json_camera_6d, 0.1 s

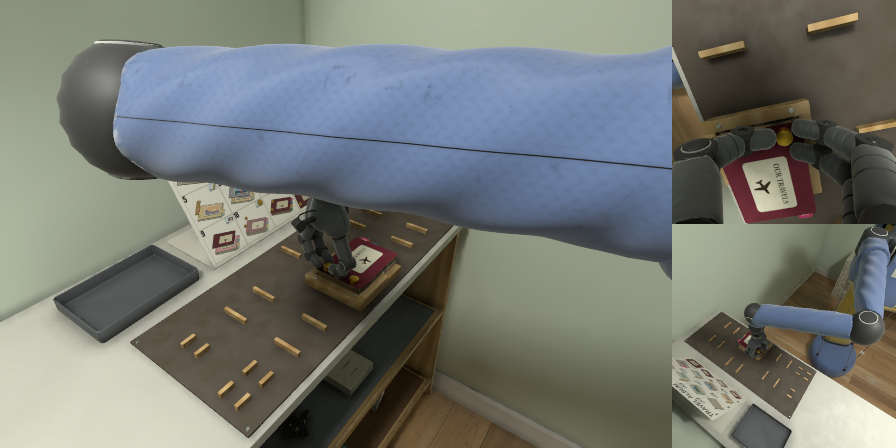R -17 96 956, 0 85 53, -61 -42 67, 16, tips 0 -20 159, 15 18 160, -15 18 160. Base. Camera 633, 0 -85 -53
{"arm": {"position": [-0.017, 0.096, 0.956], "rotation": [-0.792, 0.321, -0.519, -0.610, -0.423, 0.670], "gripper": 0.016, "thumb": [0.000, -0.020, 0.159], "index": [0.015, 0.018, 0.160], "middle": [-0.015, 0.018, 0.160]}, "base": [0.000, 0.000, 0.000]}

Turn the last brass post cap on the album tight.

{"arm": {"position": [-0.018, 0.097, 0.956], "rotation": [-0.794, 0.320, -0.518, -0.608, -0.424, 0.671], "gripper": 0.011, "thumb": [0.000, -0.020, 0.159], "index": [0.015, 0.013, 0.161], "middle": [-0.015, 0.014, 0.160]}, "base": [0.000, 0.000, 0.000]}
